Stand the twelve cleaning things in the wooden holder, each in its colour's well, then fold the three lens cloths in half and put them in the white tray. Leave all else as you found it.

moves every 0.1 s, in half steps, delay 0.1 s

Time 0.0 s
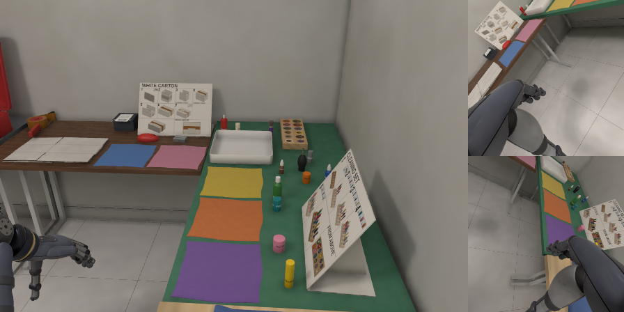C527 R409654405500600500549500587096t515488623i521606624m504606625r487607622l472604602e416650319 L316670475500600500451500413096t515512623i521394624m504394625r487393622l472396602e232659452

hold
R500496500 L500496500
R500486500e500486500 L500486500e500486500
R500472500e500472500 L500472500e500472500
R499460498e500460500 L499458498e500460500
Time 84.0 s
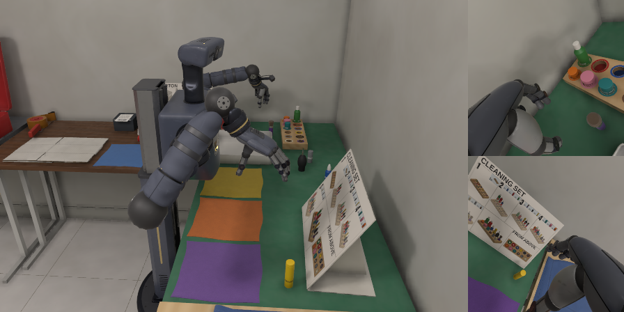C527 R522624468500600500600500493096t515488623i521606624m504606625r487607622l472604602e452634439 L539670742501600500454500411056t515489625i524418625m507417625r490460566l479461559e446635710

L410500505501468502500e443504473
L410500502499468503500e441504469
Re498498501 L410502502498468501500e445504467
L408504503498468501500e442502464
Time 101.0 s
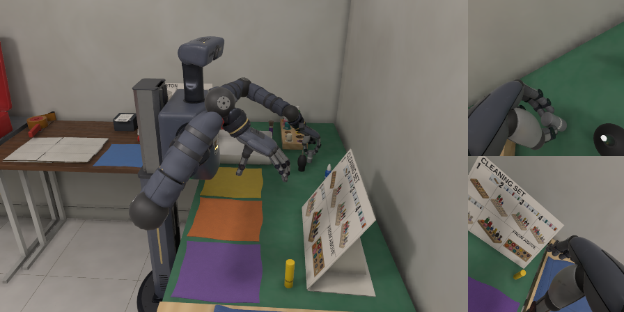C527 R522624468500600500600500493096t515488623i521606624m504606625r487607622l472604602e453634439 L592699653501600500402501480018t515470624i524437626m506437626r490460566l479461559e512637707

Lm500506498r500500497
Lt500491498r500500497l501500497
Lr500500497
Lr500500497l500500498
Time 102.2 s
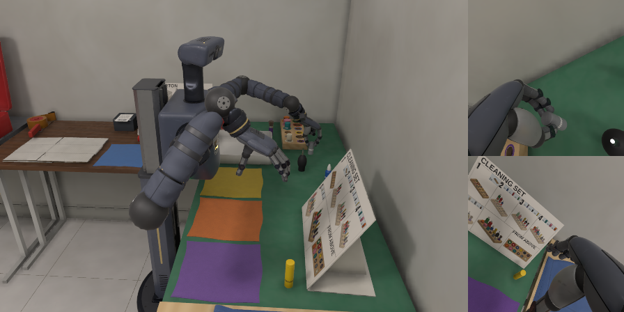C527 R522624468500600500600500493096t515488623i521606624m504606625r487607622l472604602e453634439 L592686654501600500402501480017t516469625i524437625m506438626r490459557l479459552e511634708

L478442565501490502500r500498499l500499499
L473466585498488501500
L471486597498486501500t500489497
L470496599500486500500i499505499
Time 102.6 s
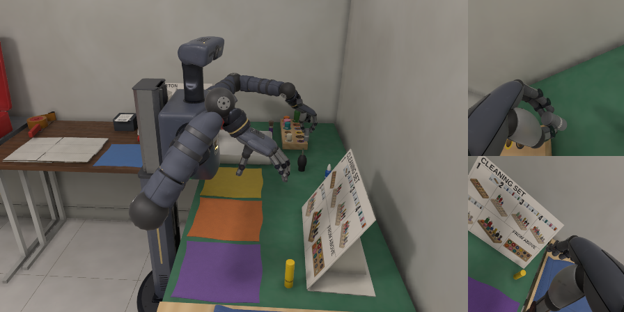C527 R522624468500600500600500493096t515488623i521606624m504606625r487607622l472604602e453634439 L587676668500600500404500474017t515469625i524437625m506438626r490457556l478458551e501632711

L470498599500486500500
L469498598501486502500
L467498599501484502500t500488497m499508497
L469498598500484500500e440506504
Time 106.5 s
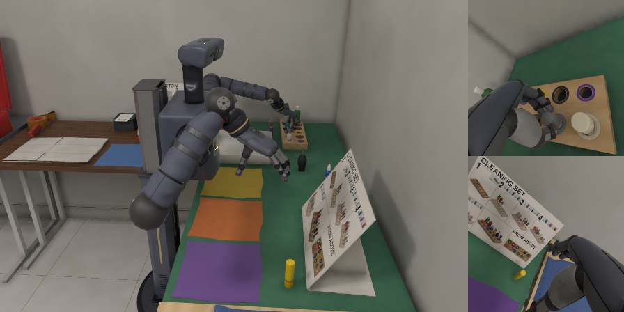C527 R522624468500600500600500493096t515488623i521606624m504606625r487607622l472604602e453634439 L573695710499600500411499454021t515472625i524435625m506436625r490457556l478458550e473633715

Lt500509500i500491500m500490500r500504504l501502505
Lr500501505l500501504
Lr500501503l501502504
Lr500499504l500501504
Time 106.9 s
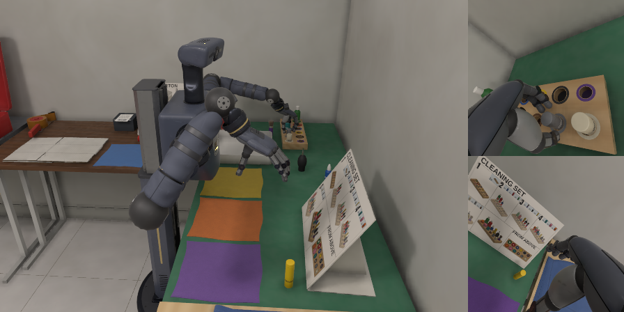C527 R522624468500600500600500493096t515488623i521606624m504606625r487607622l472604602e453634439 L573695710499600500411499454040t515480625i524426626m506426625r490459560l478460555e473633715

Ll501501504
Lr500499503l500500503
Lr500500502
hold
L500494500r500501501
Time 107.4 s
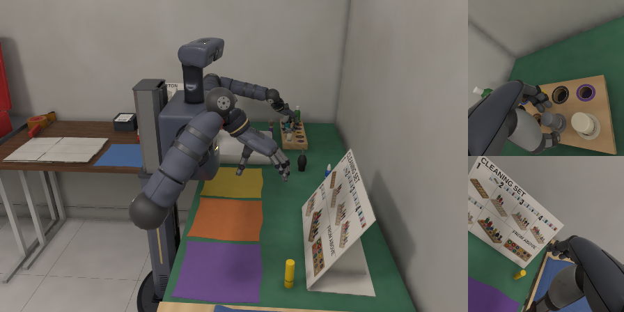C527 R522624468500600500600500493096t515488623i521606624m504606625r487607622l472604602e453634439 L573695710499600500411499454041t515481625i524426626m506425625r490459565l478461559e473633715

L500486500r500501501
L500474500
L500462500
L498452497
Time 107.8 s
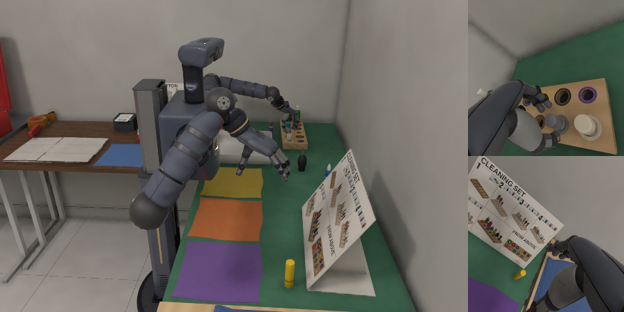C527 R522624468500600500600500493096t515488623i521606624m504606625r487607622l472604602e453634439 L573691710499600500411499454041t515481625i524426626m506425625r490460566l478461559e472633715

L497442488500504500500
L494450473500512500500
L491468453500524500500
Re498500501 L489484440500532500500e490506499
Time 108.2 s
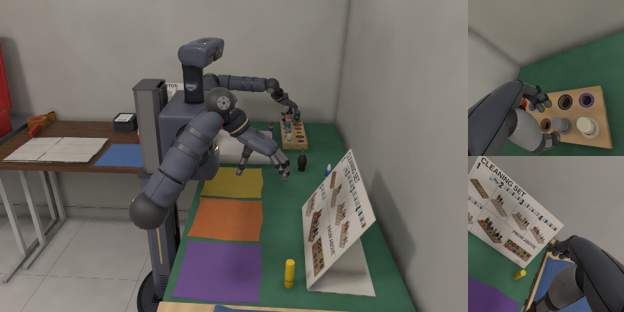C527 R522624468500600500600500493096t515488623i521606624m504606625r487607622l472604602e453634439 L572681706499600500409500459041t515481625i524426626m506425625r490460566l478461559e471633715

Re497500502 L487492434499534498500e490508499
L485494431497534499500
L485494431498534501500
L485494431500532500500
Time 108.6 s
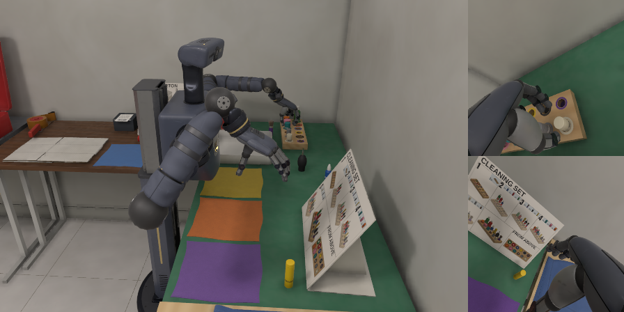C527 R522624468500600500600500493096t515488623i521606624m504606625r487607622l472604602e453634439 L569679694500600500402500480041t515481625i524426626m506425625r490460566l478461559e469634715

L485496431500532500500
L485496431500534500500
L485494431500534500500
L485496431498534501500
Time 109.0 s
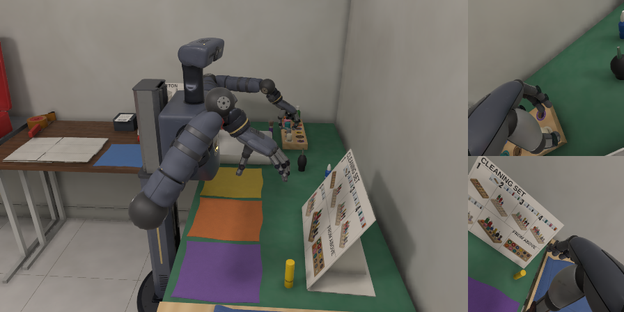C527 R522624468500600500600500493096t515488623i521606624m504606625r487607622l472604602e453634439 L566678679500600501400500505041t515481625i524426626m506425625r490460566l478461559e470634715

L485496431497534499500
L486496428499534498500
L485498426500534500500
L484500422498534501500
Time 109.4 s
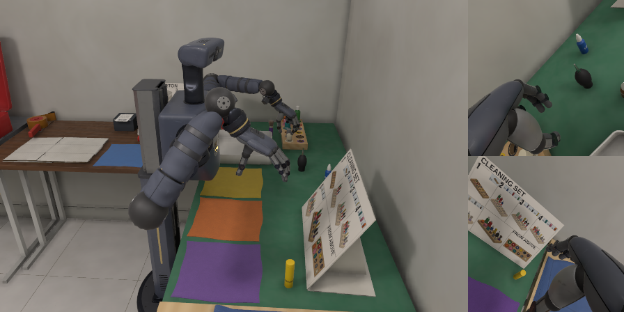C527 R522624468500600500600500493096t515488623i521606624m504606625r487607622l472604602e453634439 L563677661501600500406501533041t515481625i524426626m506425625r490460566l478461559e473633715

L483500420498534501500
L483500420500534500500
L483502420500532500500
L485506426500532500500e550494493
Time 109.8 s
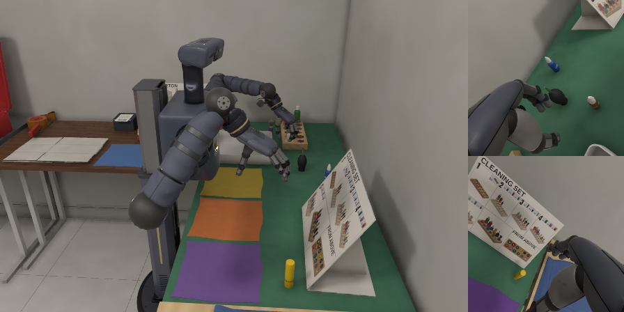C527 R522624468500600500600500493096t515488623i521606624m504606625r487607622l472604602e453634439 L559677644500600500417500556041t515481625i524426626m506425625r490460566l478461559e482633715

Re500500500 L485508433498534501500e548494492
L486512442498530501500e545496492
Re499502498 L489518447500520500500e542498491
L491526458500512500500
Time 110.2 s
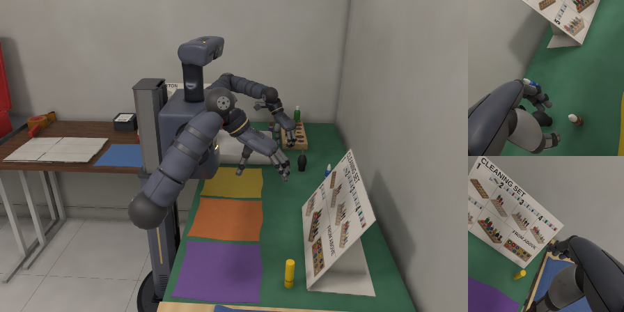C527 R522624468500600500600500493096t515488623i521606624m504606625r487607622l472604602e453634439 L556679630500600500432500573041t515481625i524426626m506425625r490460566l478461559e493632714

L494536477
L497538492
L499532498
L500518500499500498500
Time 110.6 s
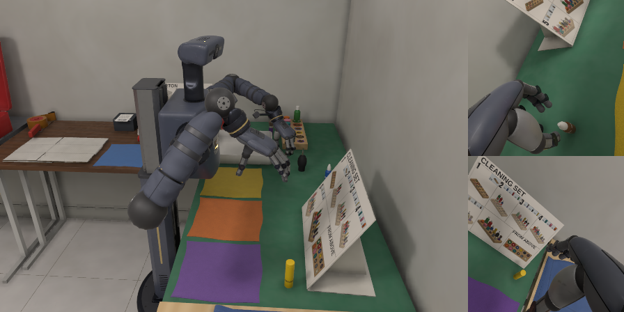C527 R522624468500600500600500493096t515488623i521606624m504606625r487607622l472604602e452634439 L555686626500600500434500575041t515481625i524426626m506425625r490460566l478461559e498633712

L500508500
hold
hold
L499512503
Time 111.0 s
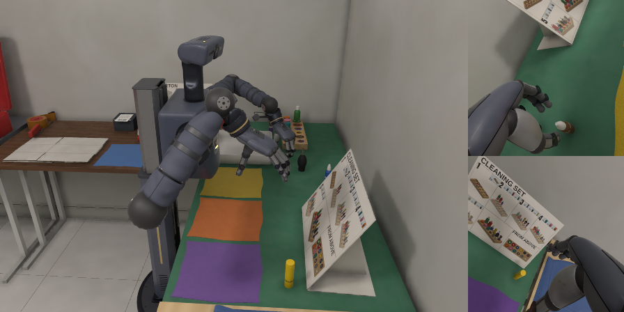C527 R522624468500600500600500493096t515488623i521606624m504606625r487607622l472604602e452634439 L555688625500600500434500575041t515481625i524426626m506425625r490460566l478461559e498634712

L499528503
L499540503501500502500
L498546501
L498548501
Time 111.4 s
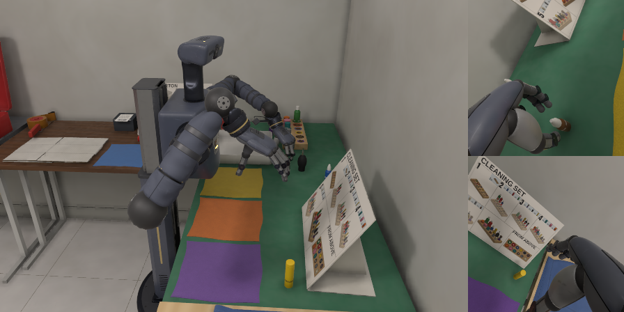C527 R522624468500600500600500493096t515488623i521606624m504606625r487607622l472604602e452634439 L555694626500600500434500575041t515481625i524426626m506425625r490460566l478461559e498635712

L500544500
L500536500
L500526500
L500514500
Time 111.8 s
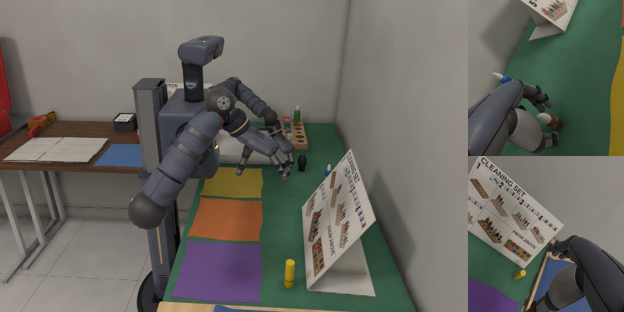C527 R522624468500600500600500493096t515488623i521606624m504606625r487607622l472604602e452634439 L555703626499600500434500575041t515481625i524426626m506425625r490460566l478461559e500637712

hold
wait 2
Lt500493500i500505500m500505500
hold
Lt500493500i500506500m500505500
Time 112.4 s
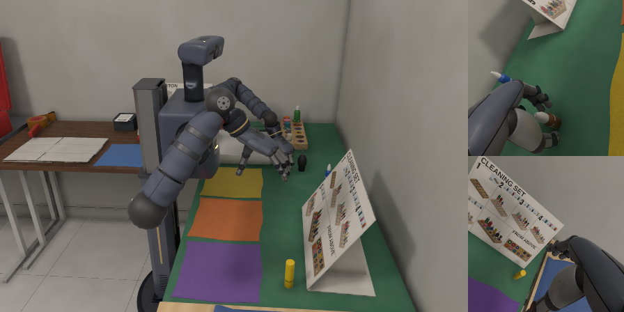C527 R522624468500600500600500493096t515488623i521606624m504606625r487607622l472604602e452634439 L555704626500600500434500575039t515480625i524427626m506426625r490460566l478461559e500638712

Lt500494500i500506500m500505500
Lt500494500i500506500m500505500
Lt500495500i500506500m500505500
Lt500494500i500506500m500505500
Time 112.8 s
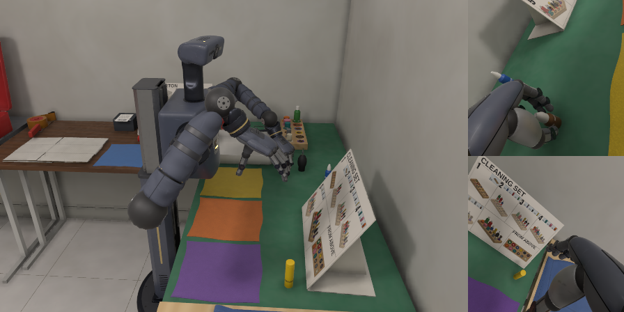C527 R522624468500600500600500493096t515488623i521606624m504606625r487607622l472604602e452634439 L555704626500600500434500575024t515472625i524434626m506432625r490460566l478461559e500638712

Lt500494500i500506500m500505500
Lt500499500i500501500m500505500
Lt500494498i499503499m500502499
Lt501489496i499505498m500503498r500500498l501500499
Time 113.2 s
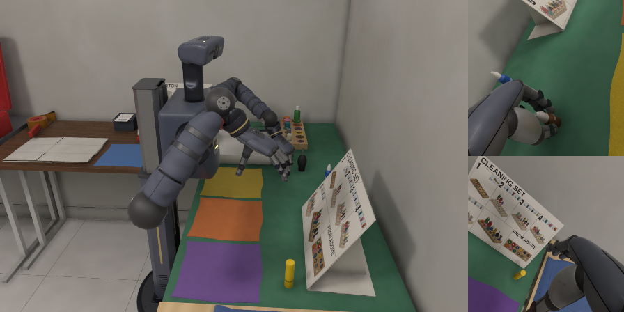C527 R522624468500600500600500493096t515488623i521606624m504606625r487607622l472604602e452634439 L555704626500600500434500575016t515469626i524439626m506437626r490460566l478461559e500638712

Lt501487496i499506498m500504498r500500497l501500497
Lt501490497i499505498m500504498
Lr500500497l501500497
Li499506498r500500497
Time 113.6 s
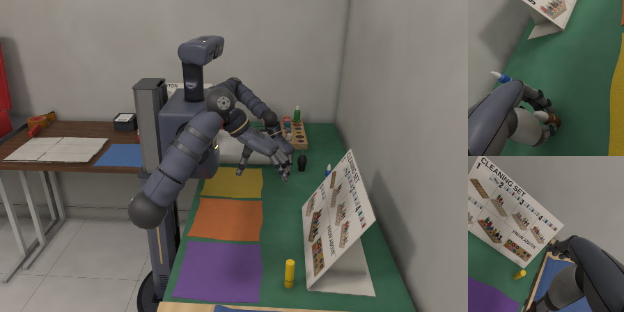C527 R522624468500600500600500493096t515488623i521606624m504606625r487607622l472604602e452634439 L555704626500600500434500575014t515467625i524439626m506437626r490460563l479461557e500638712

Ll500500498
Lt501490497r500500497l500500498
L500494500l500500498
L500484500t501489497m500505498r500499497l500499498
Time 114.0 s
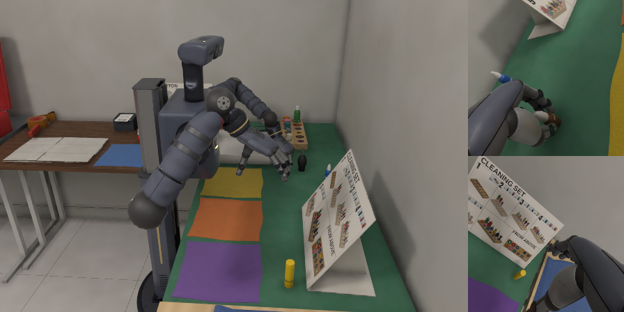C527 R522624468500600500600500493096t515488623i521606624m504606625r487607622l472604602e452634439 L555704626500600500434500575014t515467625i524439625m506437625r491460559l479461554e500638712

L500470500
L500456500l500499499
L498442501r499499499l500499499
L500430500i498507498
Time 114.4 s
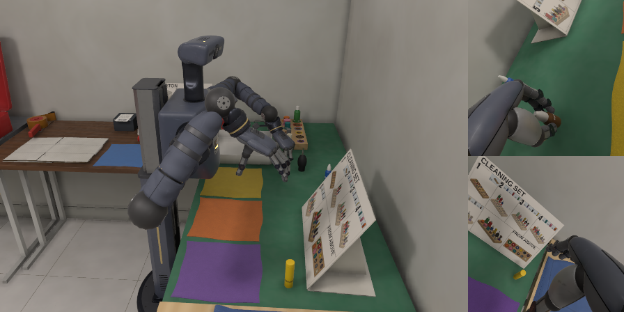C527 R522624468500600500600500493096t515488623i521606624m504606625r487607622l472604602e452634439 L555697626500600500434500575014t515467625i524439625m506437625r491459557l479460552e499636712

L501422509500498500500
L504418524500496500500t501488496r500499499l500499499
L509430542500488500500
L513454559500476500500r500498499
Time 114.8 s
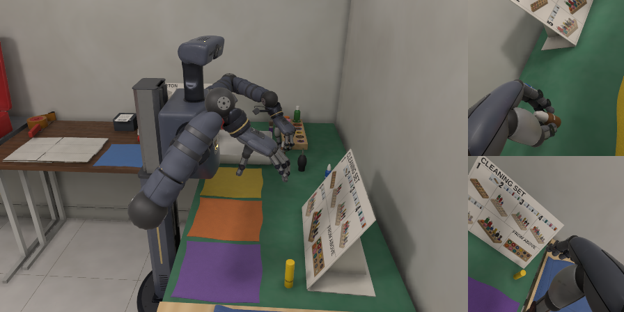C527 R522624468500600500600500493096t515488623i521606624m504606625r487607622l472604602e452634439 L556680629500600500432500574014t515467624i524439626m506437625r490458556l478458551e495633713

L515478574500468500500m500506498
L517490587500466500500
L519496593500466500500
L519498593500466500500
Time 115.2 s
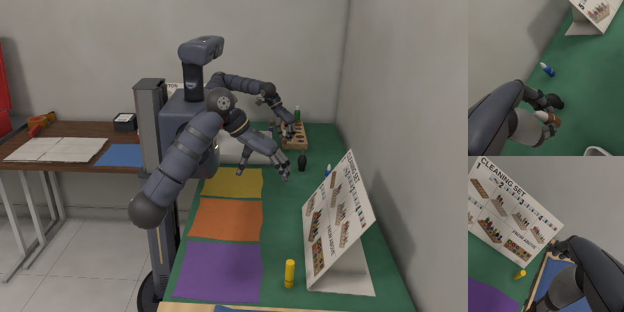C527 R522624468500600500600500493096t515488623i521606624m504606625r487607622l472604602e452634439 L559675646500600500417500556014t515467624i524439626m506437625r490457556l478458551e483631715

L519498593500466500500
L519498593500466500500e460502501
L517500594502466499500e466506499
L519500598502468499500
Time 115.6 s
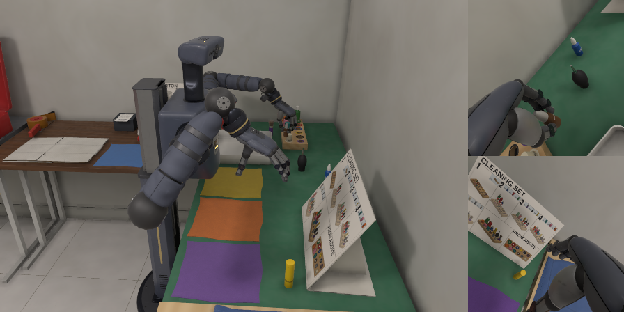C527 R522624468500600500600500493096t515488623i521606624m504606625r487607622l472604602e453634439 L563675666500600499406500533014t515467624i524439626m506437625r490457556l478458551e472631715

L519500600501470502500
L519502600501470502500
L519502600502470499500
L517502602502472499500
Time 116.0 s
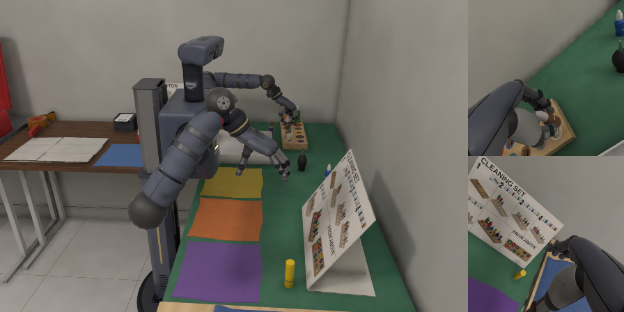C527 R522624468500600500600500493096t515488623i521606624m504606625r487607622l472604602e453634439 L566675685500600500401500514014t515467624i524439626m506437625r490457556l478458551e467631715

L517502602500472500500e501504502
L519502600500472500500e506506501
L519506598502470499500e510502501
L517514594502470499500e513498501
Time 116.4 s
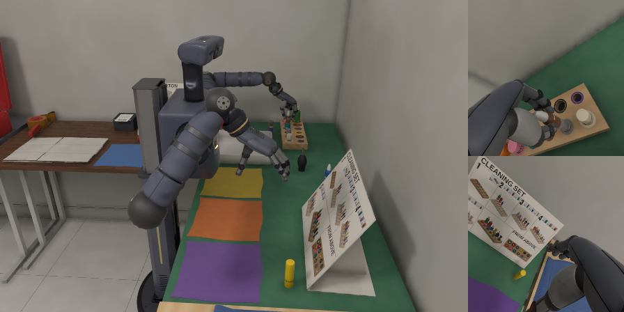C527 R522624468500600500600500493096t515488623i521606624m504606625r487607622l472604602e452634439 L570676710500600499401500490014t515467624i524439626m506437625r490457556l478458551e466631715

L514528575502476499500e511500502
L509550547500486500500
L504560521
L500558507
